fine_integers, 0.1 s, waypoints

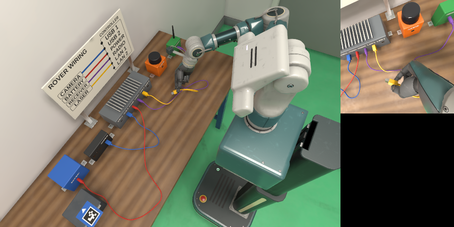R 430 -180 927, -20 75 -64, 60 -42 -68, 3, tips 16 34 125, 16 58 126, 7 45 63, -10 42 56, -22 41 51. Base. Camera 69 303 1804, 32 -35 -88, -85 -52 -11
42960,-17961,92666,-21060,-8349,-1291,279,1599,3363,12491,1574,5800,12561,654,4483,6310,-1024,4241,5627,-2155,4143,5134,0,0,0

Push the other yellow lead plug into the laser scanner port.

44041,-19905,92638,-20834,-6724,-1344,52,1685,4269,12261,1681,4866,12263,650,4487,6304,-1047,4274,5612,-2086,4041,5212,3,4,0
